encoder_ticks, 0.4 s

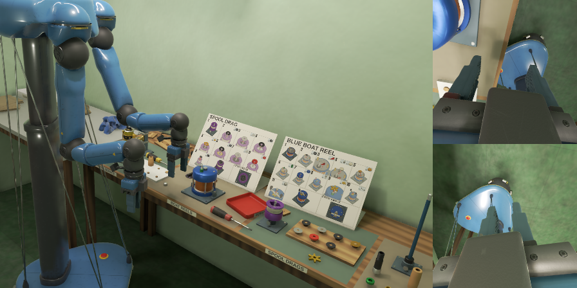R joints 34 -9 121 0 -112 -14, 317 -378 130, 0 0 -100, -35 -94 0, 24. L joints -40 24 83 0 -106 2, 461 -100 145, 0 0 -100, -61 -79 0, 70. Torso joints 749. Base. Camera 491 -1579 862, 8 93 -36, 100 -5 8
2439,1945,3424,2047,773,1893,24,1597,2317,2987,2047,840,2072,70,749,0,0,2048

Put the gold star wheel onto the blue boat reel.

2438,1945,3424,2047,774,1893,24,1596,2316,2972,2046,854,2075,70,749,0,0,2048
